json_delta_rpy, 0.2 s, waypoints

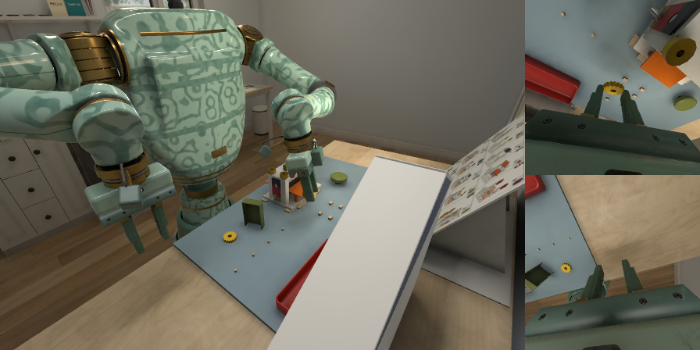R 366 -326 159, 0 0 -100, -9 -100 0, 34. L 465 32 102, 22 9 -97, -35 94 1, 31. Base. Camera 739 -423 450, -61 63 -49, 74 67 -7

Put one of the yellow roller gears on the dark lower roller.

{"right": {"position": {"x": 0.2, "y": 0.0, "z": 0.1}}, "left": {"position": {"x": -17.5, "y": 26.1, "z": 13.7}, "rotation": {"roll": -2.8, "pitch": 8.9, "yaw": 9.3}, "grip": 0.19}, "base": {"forward": 0.1, "left": 0.0, "turn_left": 0.0}}
